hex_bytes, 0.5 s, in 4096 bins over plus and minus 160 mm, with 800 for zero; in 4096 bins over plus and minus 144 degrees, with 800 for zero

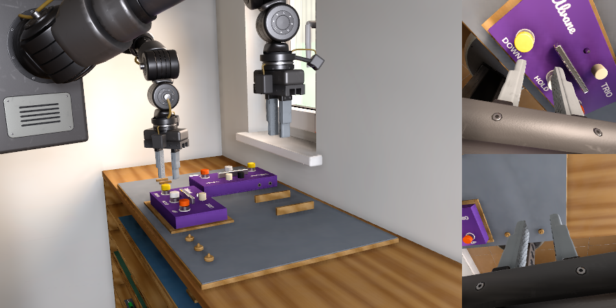R 91 157 958, 0 100 0, 51 0 -86, 28. L -178 309 1241, 0 100 0, 91 0 -41, 33. Base. Camera 420, -1 21 98, 100 4 0

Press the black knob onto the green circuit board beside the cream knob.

800800800800800800BE3B8745B8C3803802780AC6800800800
